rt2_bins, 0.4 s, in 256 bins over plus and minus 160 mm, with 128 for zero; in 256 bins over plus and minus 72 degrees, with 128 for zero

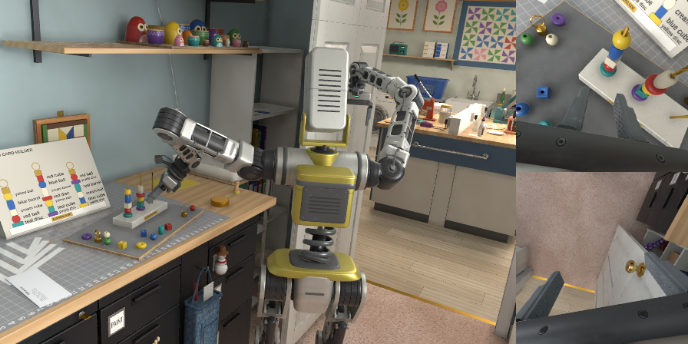R 471 -172 394, 0 0 -100, 0 100 0, 110. L 178 581 115, -7 67 -74, 99 11 0, 34. Base. Camera -1425 215 719, 96 -1 -29, 1 -100 7

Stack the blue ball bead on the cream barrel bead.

0 128 128 128 128 128 128 0 62 108 102 128 128 181 177 128 128 128
